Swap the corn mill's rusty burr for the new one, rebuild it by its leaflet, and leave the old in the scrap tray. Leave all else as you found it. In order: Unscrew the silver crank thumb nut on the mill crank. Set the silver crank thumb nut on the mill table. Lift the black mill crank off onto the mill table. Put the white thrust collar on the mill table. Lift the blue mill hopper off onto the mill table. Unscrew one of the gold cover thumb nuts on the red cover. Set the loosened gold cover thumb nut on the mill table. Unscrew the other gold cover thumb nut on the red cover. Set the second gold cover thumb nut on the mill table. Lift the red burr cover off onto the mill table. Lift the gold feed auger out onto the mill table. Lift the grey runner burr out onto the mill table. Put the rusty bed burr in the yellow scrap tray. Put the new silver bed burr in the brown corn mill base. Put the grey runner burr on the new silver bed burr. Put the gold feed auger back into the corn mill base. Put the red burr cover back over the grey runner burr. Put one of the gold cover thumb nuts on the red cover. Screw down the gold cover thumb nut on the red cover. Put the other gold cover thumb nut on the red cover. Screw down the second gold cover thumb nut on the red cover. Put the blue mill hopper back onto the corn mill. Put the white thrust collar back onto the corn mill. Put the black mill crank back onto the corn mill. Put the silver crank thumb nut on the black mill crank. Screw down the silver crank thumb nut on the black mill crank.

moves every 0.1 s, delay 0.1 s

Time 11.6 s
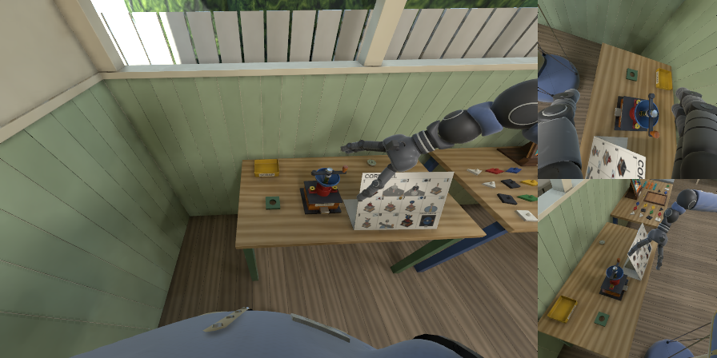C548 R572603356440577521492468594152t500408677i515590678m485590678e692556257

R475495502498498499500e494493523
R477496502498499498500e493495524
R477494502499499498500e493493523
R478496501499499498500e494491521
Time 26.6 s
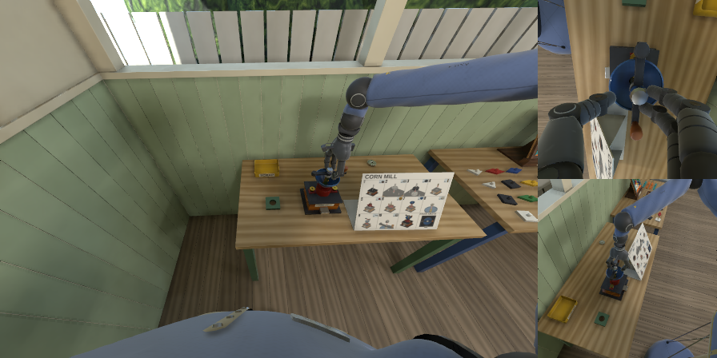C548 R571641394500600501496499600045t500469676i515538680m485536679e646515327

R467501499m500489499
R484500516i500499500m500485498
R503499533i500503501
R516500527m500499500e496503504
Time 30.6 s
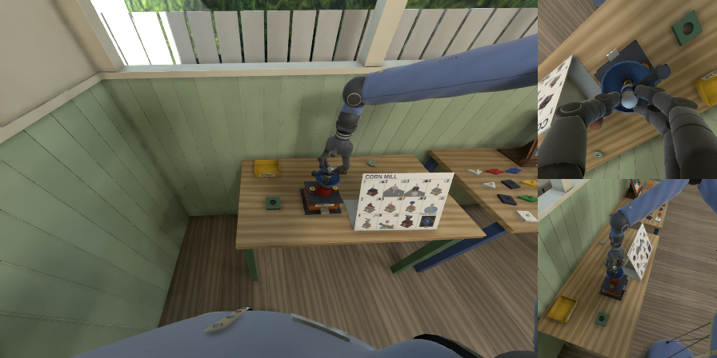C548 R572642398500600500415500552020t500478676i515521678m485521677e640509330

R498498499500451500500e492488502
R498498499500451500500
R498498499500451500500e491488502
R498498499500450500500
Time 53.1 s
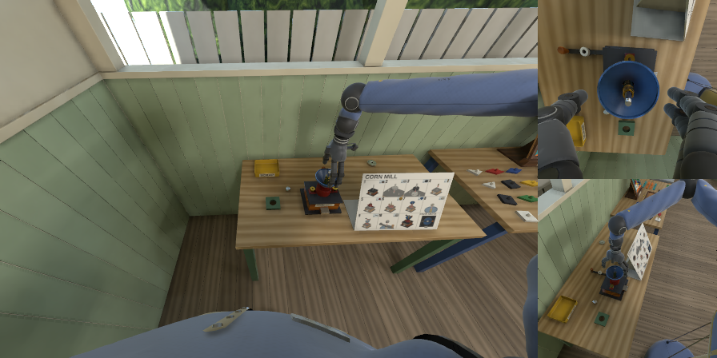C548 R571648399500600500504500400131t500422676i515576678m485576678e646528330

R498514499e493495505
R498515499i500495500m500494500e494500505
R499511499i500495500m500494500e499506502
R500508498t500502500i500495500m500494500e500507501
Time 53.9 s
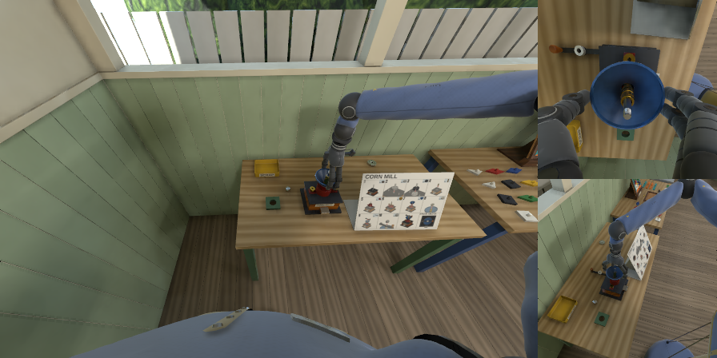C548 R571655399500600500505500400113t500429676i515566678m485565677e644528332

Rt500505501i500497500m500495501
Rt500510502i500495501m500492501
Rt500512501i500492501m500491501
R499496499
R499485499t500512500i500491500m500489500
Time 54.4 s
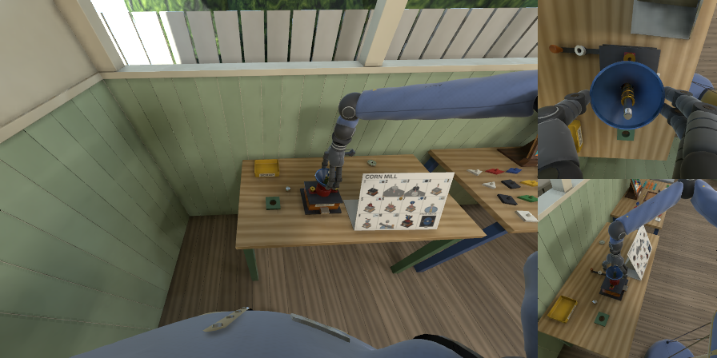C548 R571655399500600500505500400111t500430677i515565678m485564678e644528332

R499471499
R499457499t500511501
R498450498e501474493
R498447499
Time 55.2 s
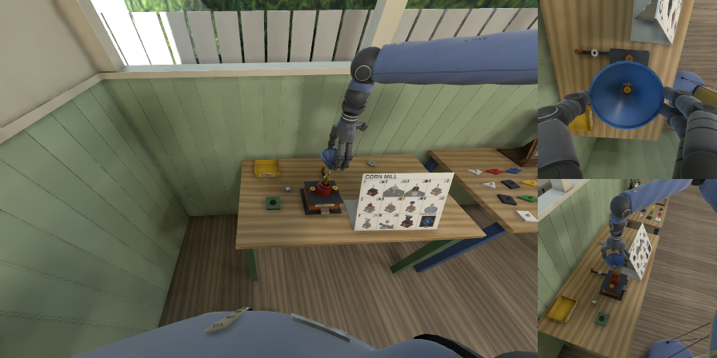C548 R572623399500600501505501400111t500430676i515564678m485563678e646511326

R533515523e497496501
R539536526
R538543524
R533544521
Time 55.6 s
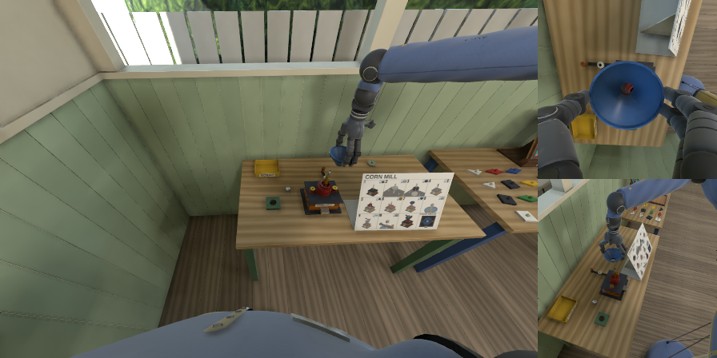C548 R586628409499600499505499400111t500430676i515564678m485563678e646508326

R529542518501500499500
R526542517e501534509
R527547517e499536510
R528552517
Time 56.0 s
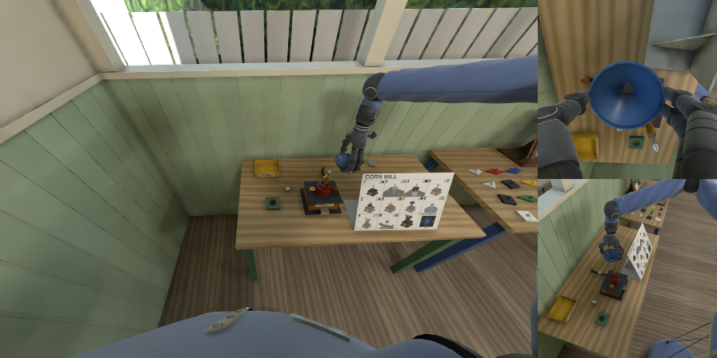C548 R599648418499600499505499400111t500430676i515564678m485563678e646520329

R527555517
R524555516
R520556513
R514550508
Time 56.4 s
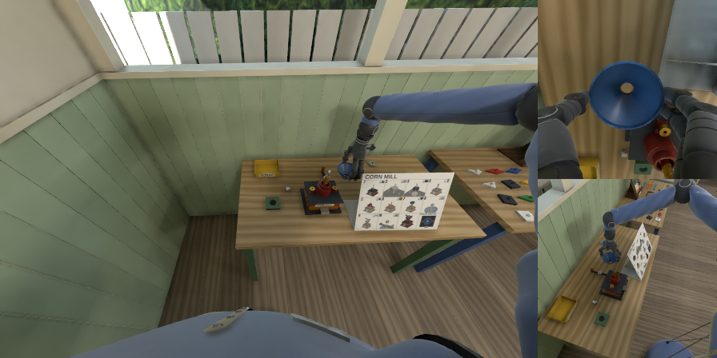C548 R609668424499600499505499400111t500430676i515564678m485563678e644535333

R507540504e491527509
R503529501
R500522499
R498513498
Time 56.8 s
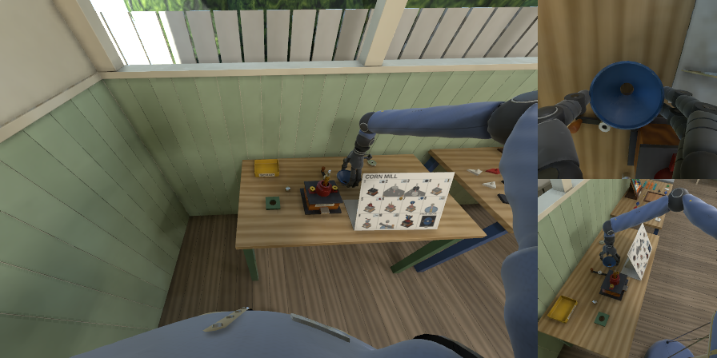C548 R614688427500600499505499400111t500430676i515564678m485563678e640545337

R498504499
R499500499
hold
Ri500493501m500491501
Rt500506501i500497501m500496501
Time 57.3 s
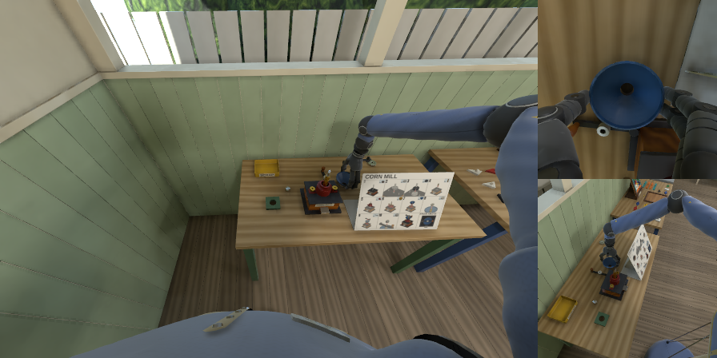C548 R614690428500600500505500400111t500430676i515564678m485564678e640548337

Rt500499500i500500501m500500501
R499499499t500498500i500501500m500501500
Rt500497500i500502500m500502500
R499493499t500496500i500503500m500503500
R498485499t500493500i500509500m500510500
R499481499i500509500m500510500
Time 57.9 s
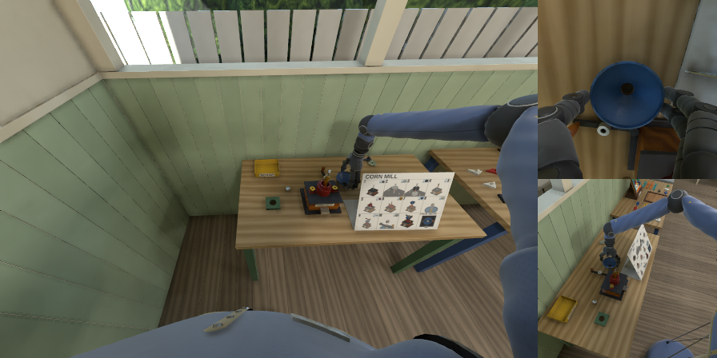C548 R614689427500600500505500400119t500426677i515568678m485567678e640547337

R499482498t500497500
R499488498
Rt500501500
hold
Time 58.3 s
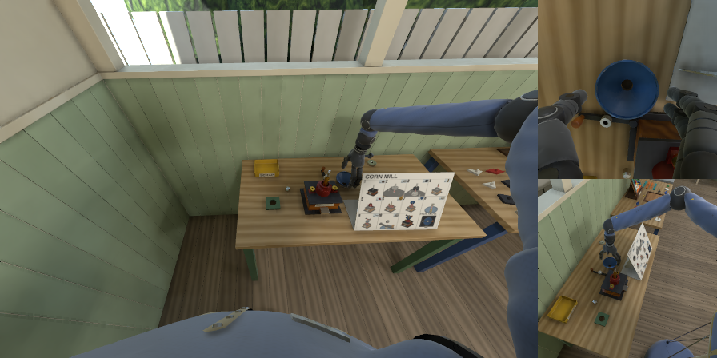C548 R614683427500600500505500400132t500421676i515576678m485576678e642544336

hold
R498497499t500502500
R494489497500497500500t500510500i500491500m500491500
R490481494500495500500t500512500i500489500m500489500
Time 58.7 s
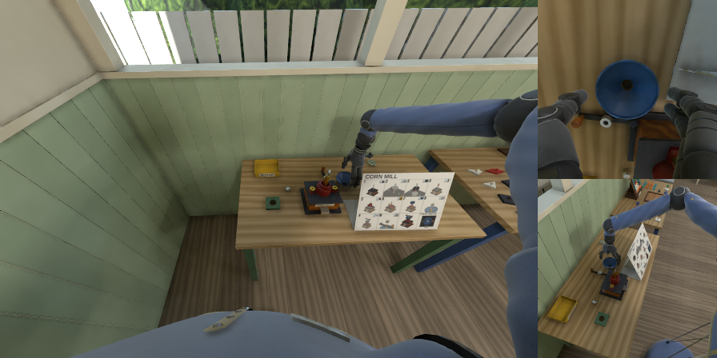C548 R613683427500600500505500400130t500423676i515575678m485576678e641544336

R487478492500494500500t500510500i500489500m500489500
R486480490500493500500t500506500i500489500m500489500
R484484488500493500500t500504500i500489500m500489500
R483488486499493500500t500505500i500489500m500488500
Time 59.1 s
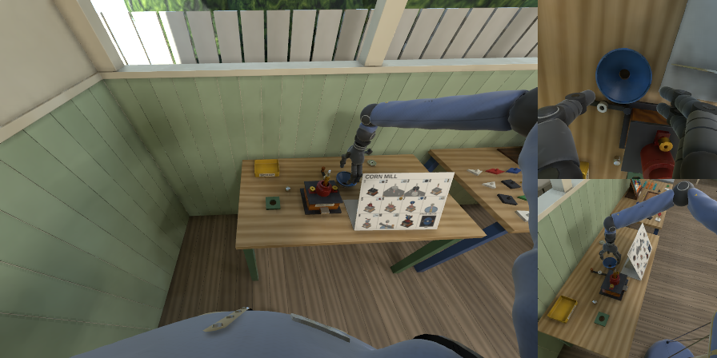C548 R608675424500600501515501401103t500435677i515561678m485561678e643538334

R483494483499493500500t500507500i500488500m500488500
R484497483500494500500t500508500i500488500m500488500e501497499
R485498482500494500500t500509500i500488500m500488500e502496498
R485499482500494500500t500509500i500488500m500488500
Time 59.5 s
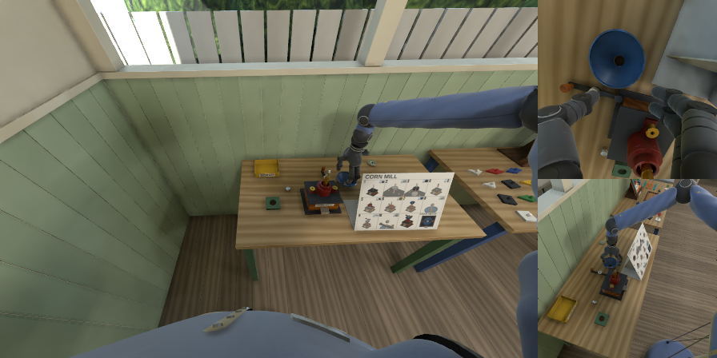C548 R602673417500600500524500403081t500443676i515547678m485547678e645535332

R486501480499495500500t500510500i500488500m500488500
R489501481499497500500t500512500i500488500m500488500
R491501482500498500500t500512500i500489500m500489500
R493502482t500512500i500494500m500494500
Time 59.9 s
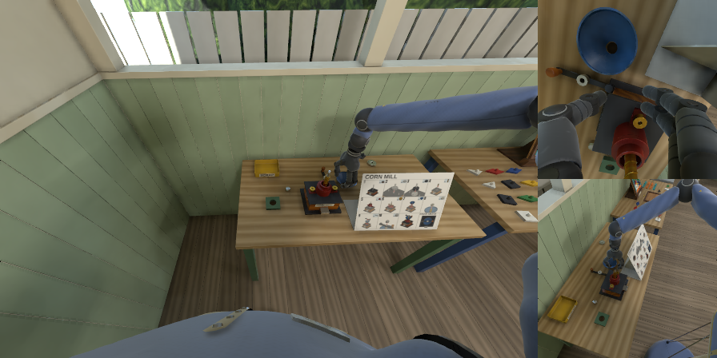C548 R597674409500600500531500405053t500456677i515532678m485532678e647534331

R495502482t500512500i500496500m500496500
R496502483t500503499i500497499m500497499
R497500490t500512497i500488497m500488497
R498499496t500502500i500499500m500499500
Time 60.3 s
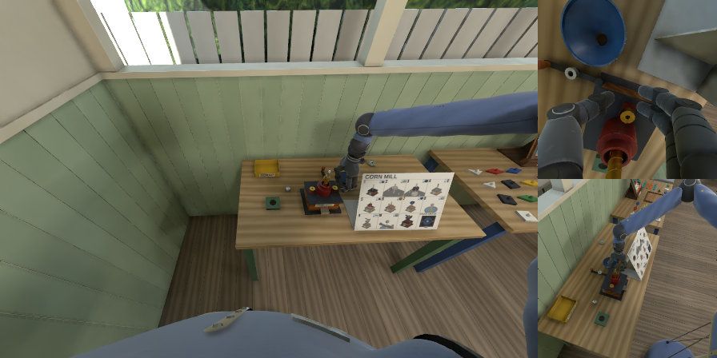C548 R595676403500600500531500405036t500467676i515526678m485526678e650534328

Rt500510498i500494498m500494498
Rt500499501i500505501m500505501
R499499498t500499501m500504501
R499500491
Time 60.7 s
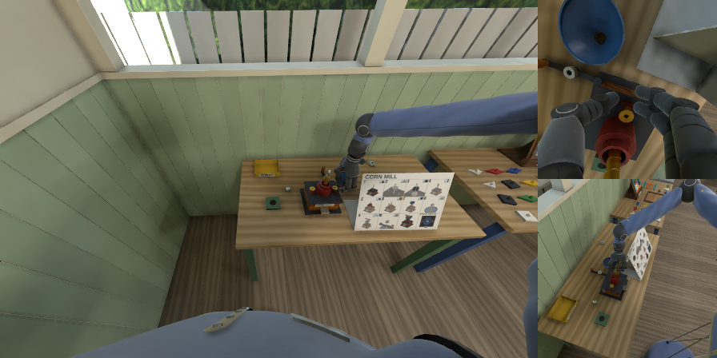C548 R595676402500600500531500405026t500474675i515523677m485523677e650534328

R498501483500501500500t500499501
R491501481e503500497
R485499485e499500501
R482498491e495502505
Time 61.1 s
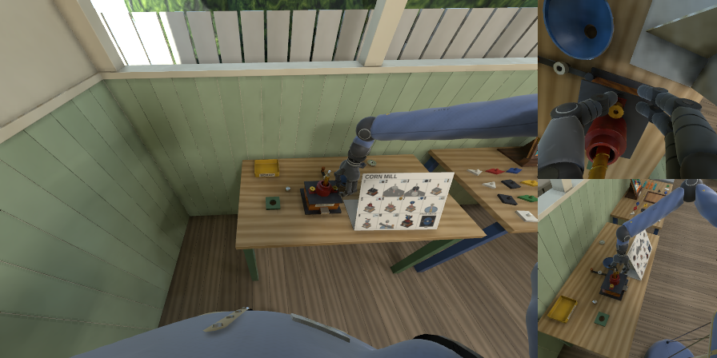C548 R593676396500600500530500405032t500471677i515526678m485526678e652534326

R481499494
R479499495t500508498
R481499498t500512497
R487499515t500513497
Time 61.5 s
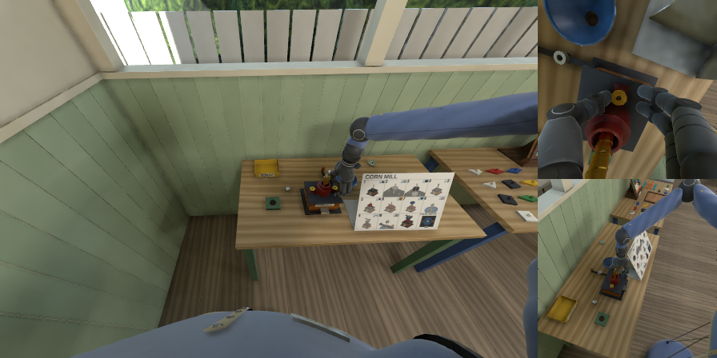C548 R586676395500600501530500404038t500465678i515526678m485526678e650534328

R494500531t500511497
R503499527t500506499
R511498515t500499501
R517498511t500496502i500491499
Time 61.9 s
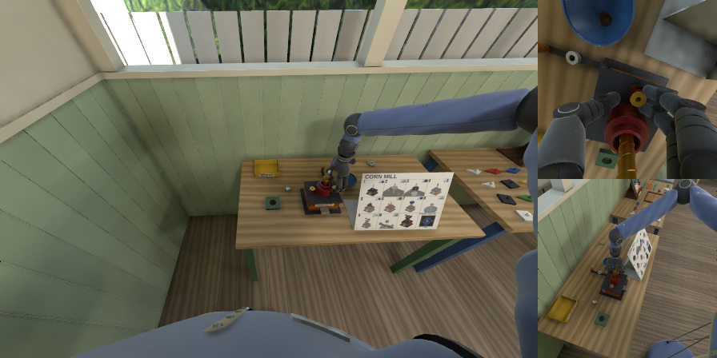C548 R585676405500600499530499405033t500477675i515533679m485534679e644536334

R520499511t500495501i500492499m500488498
R521499511i500498500m500482497e502499498
R519498506m500479496
R510497484m500482496
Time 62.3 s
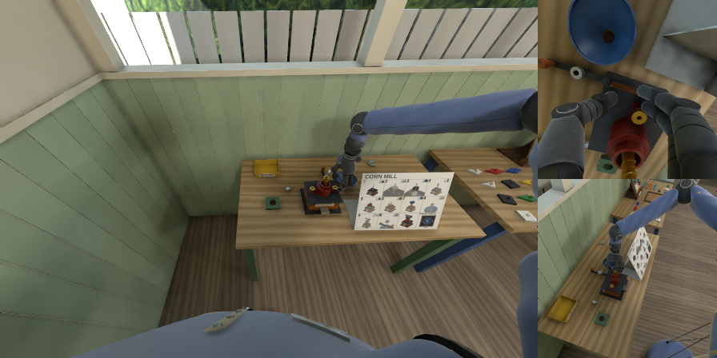C548 R593677408500600499530499405033t500472676i515525678m485531679e645535332

R499497461i500501500m500496499
R489497463m500504501
R484497478i500501500
R482499491m500505501
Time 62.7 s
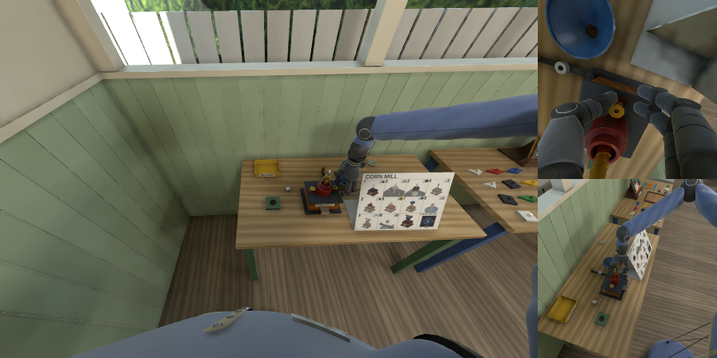C548 R593676397500600501530501405031t500471677i515526678m485523677e652534326

R480500494
R479500494t500508499
R482500498t500511498e490502510
R487500515t500513498e483504516
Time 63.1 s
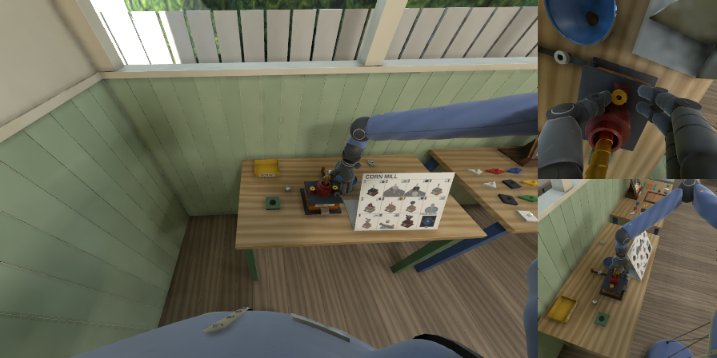C548 R586676395500600501530501405039t500465678i515526678m485526678e650534327

R494500531t500511498e477504520
R503500527
R511498516t500499500
R517498511t500496501i500490498m500496500
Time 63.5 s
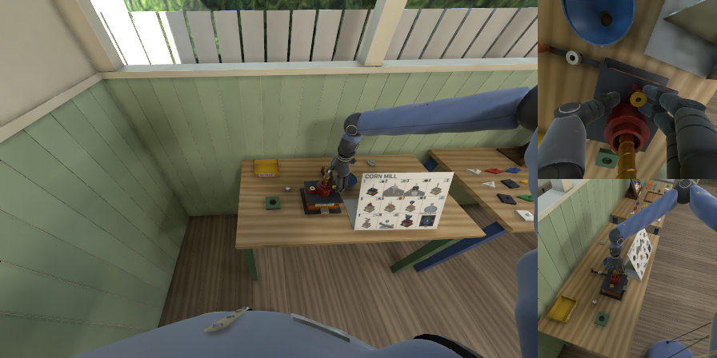C548 R585676405500600499530499405034t500477676i515534679m485534679e644535334

R521499511t500495501i500491498m500488499
R522500511i500497499m500481497
R519499506i500501500m500478496
R510497484m500482496
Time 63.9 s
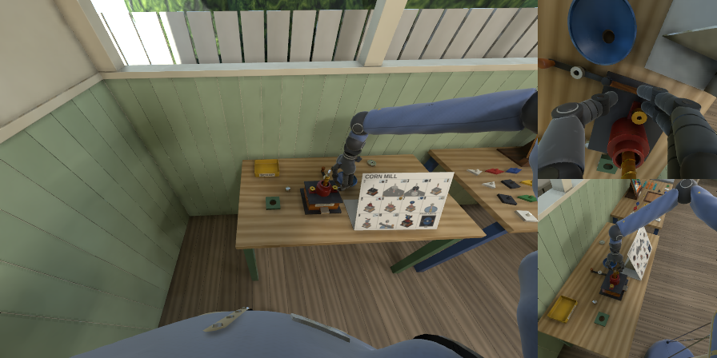C548 R593677408500600499530499405033t500472677i515525677m485531679e645535332

R499496462m500496499e521497481
R490497463m500504501e514497487
R484498477m500506501
R482500490m500505501
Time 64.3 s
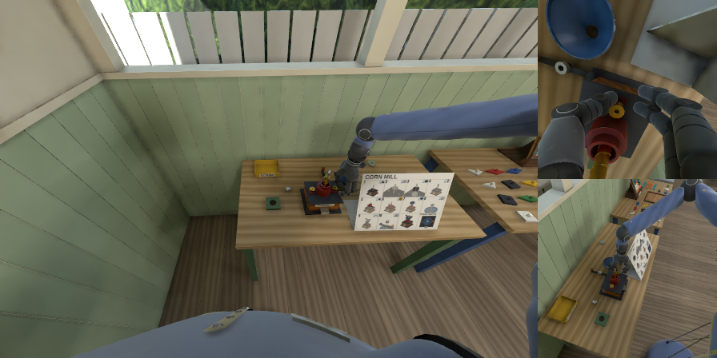C548 R593676397500600501530501405031t500471677i515526678m485523677e652534327

R479500495
R479500495t500509498
R482500499t500512497
R488500515t500514497
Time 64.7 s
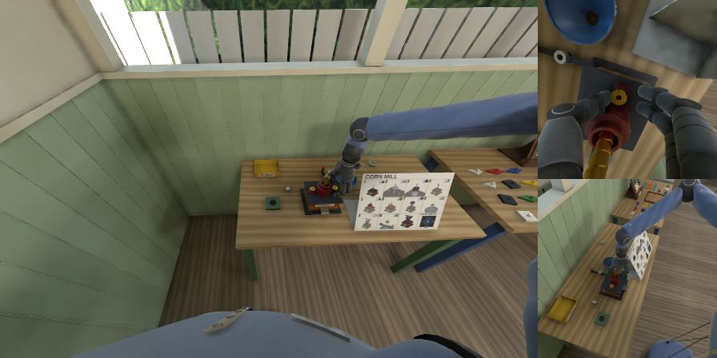C548 R586676395500600501530501405039t500465678i515526678m485526678e650534328

R494500531t500511497
R503500528
R511499515t500498501
R517498510t500495501i500490498m500496499
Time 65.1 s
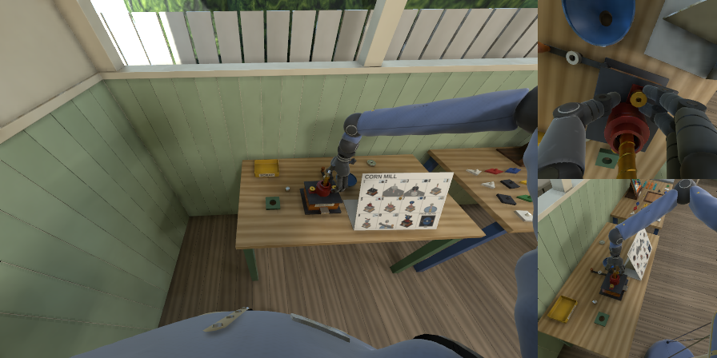C548 R585677405500600499530499405034t500477675i515534679m485534679e644536334

R520499511t500495502i500491499m500488498
R522499512t500497501i500497500m500482497e502499498
R520499508i500501500m500478496
R510497492m500481496
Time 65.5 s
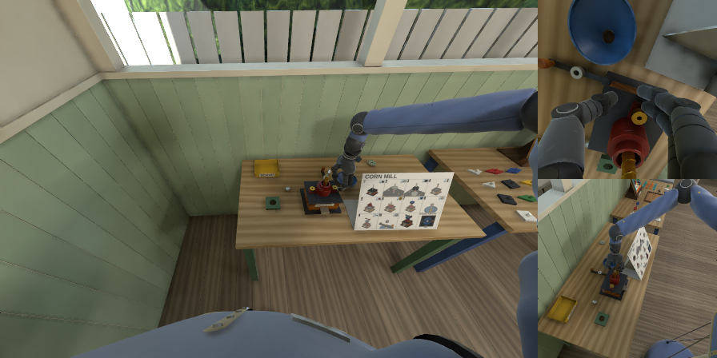C548 R594676409500600499530499405033t500472677i515525678m485530679e645535332

R500497477m500496499
R497497481m500504501
R498498492m500507502
hold
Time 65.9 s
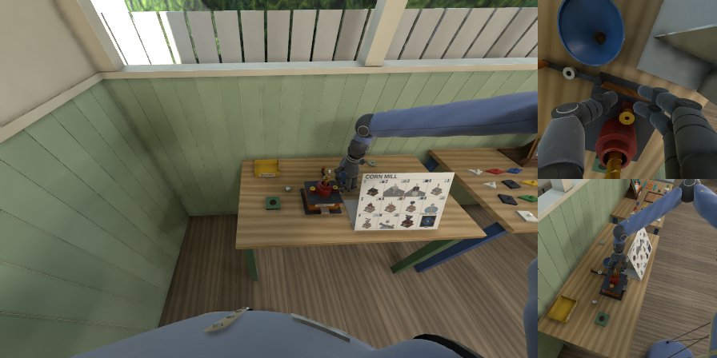C548 R595676402500600500530500405030t500472677i515527678m485523677e650534328

hold
Rm500501500
R499498497
R499498490
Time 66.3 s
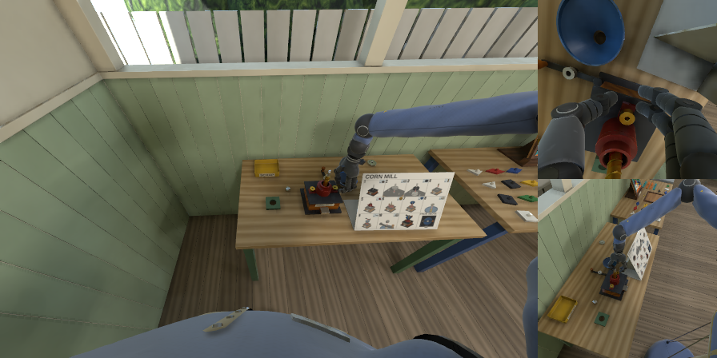C548 R595676402500600500530500405031t500472677i515527678m485526678e650534328

R498498483
R492498482
R485498485
R482499491
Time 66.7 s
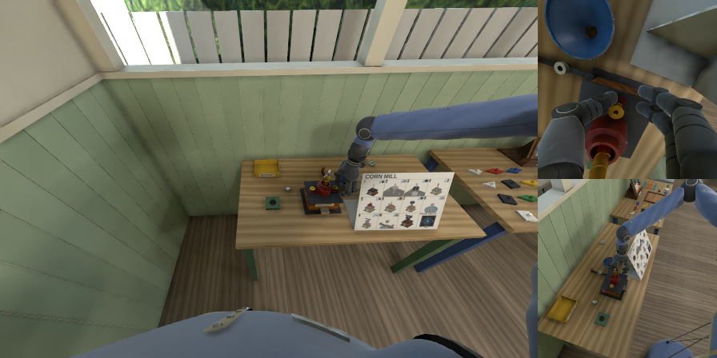C548 R593676397500600500530500405032t500471677i515527678m485526678e652534326

R480499493
R480500494t500507498e492501508
R482500498t500511498
R487500515t500513497
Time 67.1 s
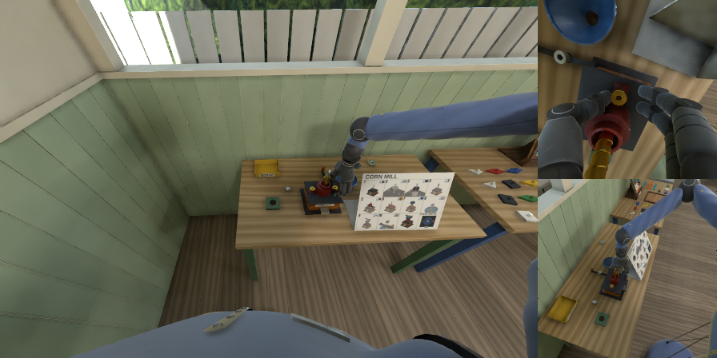C548 R586676395500600501530501405039t500465678i515527678m485526678e650534328

R494500531t500511498
R503499527
R511498516t500499501
R517498511t500496501i500490499
